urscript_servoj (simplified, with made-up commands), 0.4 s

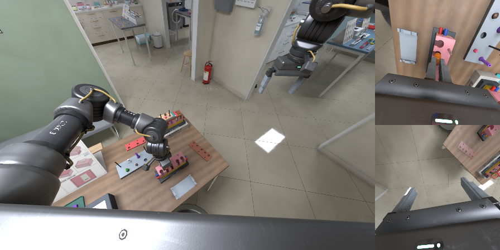R joints 126 34 -121 87 -84 30 136, 560 -337 1315, 0 0 -100, 0 100 0, 110. L joints 80 17 -119 115 -65 -22 133, 375 137 951, 0 0 -100, 80 61 0, 9. Torso joints 931. Base. Camera 126 3 1621, 62 3 -78, 4 -100 0
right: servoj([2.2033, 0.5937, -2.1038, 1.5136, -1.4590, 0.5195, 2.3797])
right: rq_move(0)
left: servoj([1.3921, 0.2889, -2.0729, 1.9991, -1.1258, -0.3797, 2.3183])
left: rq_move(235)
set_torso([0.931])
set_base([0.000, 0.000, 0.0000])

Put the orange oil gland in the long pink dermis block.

left: servoj([1.3491, 0.2863, -2.0837, 1.9464, -1.0993, -0.4029, 2.2693])
left: rq_move(255)
set_base([0.000, 0.000, -0.0003])
